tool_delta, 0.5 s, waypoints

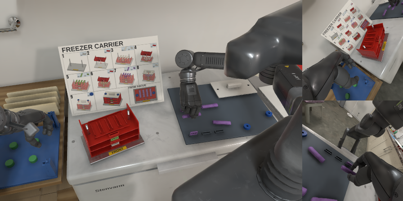R 164 702 653, 0 100 0, 17 0 -99, 4, tips 15 33 124, 16 59 125, 7 45 63, -10 43 56, -22 42 51. L -333 589 448, 0 100 0, -24 0 -97, 31, tips 15 -24 124, 23 -70 125, 6 -70 125, -10 -40 66, -21 -39 60. Base. Camera 782, 0 69 72, 100 0 0

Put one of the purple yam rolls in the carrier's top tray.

R408500457499500542496t501508498i501493498m500500500r500500500l500500500 L499500500500500500501t500500500i500500500m500500500r500500499l500500500 B500500500
